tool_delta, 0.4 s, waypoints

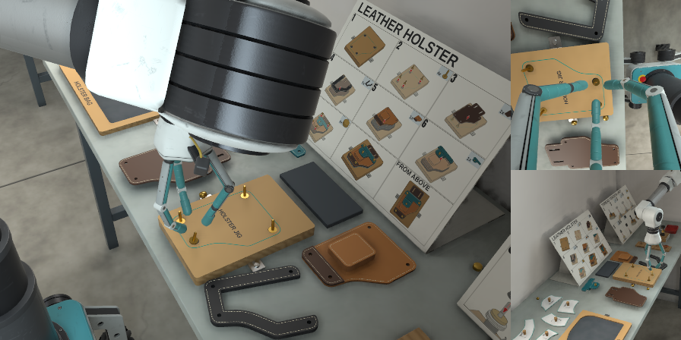R -101 630 627, 0 100 0, -99 0 12, 30, tips 0 -22 199, 18 11 200, -18 11 200. Base. Camera 704, 0 64 76, 100 0 0

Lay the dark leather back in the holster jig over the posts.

R501500506500500486489t500506500i494496500m505497500
